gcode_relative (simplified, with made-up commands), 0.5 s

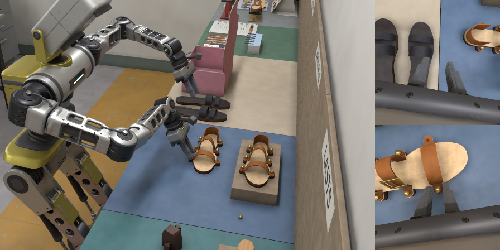R 485 86 35, 47 0 -88, -1 -100 0, 21. L 436 379 136, 49 -8 -87, -17 -99 0, 33. Base. Camera 743 -1198 965, -18 83 -53, 97 22 2

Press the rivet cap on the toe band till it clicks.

T1 G91 G1 X-0.7 Y0.0 Z6.4 A0.2 B7.1 C0.0 S18.7
